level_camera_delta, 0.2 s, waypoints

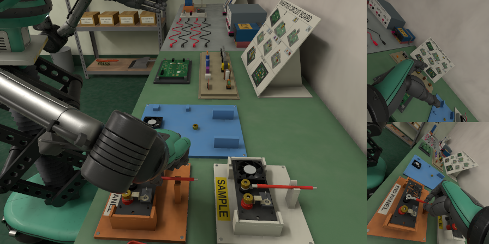R -52 335 325, 3 99 16, 22 -16 96, 0, tips 15 39 123, 17 53 125, 6 45 63, -10 43 56, -22 42 51. L -114 131 941, 64 21 -74, -73 -13 -67, 96, tips 15 12 123, 21 -106 124, 4 -106 125, -13 -107 122, -28 -104 102. Camera 399, -1 56 83, 100 3 0

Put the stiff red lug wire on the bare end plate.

R500501500501498500500t505526488i505474486m500500500r500500500l500500500 L500500500
